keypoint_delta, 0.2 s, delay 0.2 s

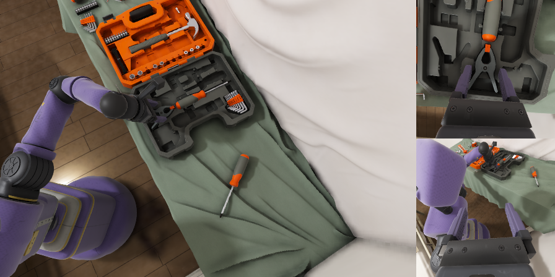R -349 467 -196, 27 38 89, 95 1 -30, 68. L -134 720 288, 44 86 26, 51 0 -86, 48. Camera 772, 3 96 27, 100 -3 0

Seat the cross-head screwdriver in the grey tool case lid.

R500500500500500499500500499 L536486439501491519518493487
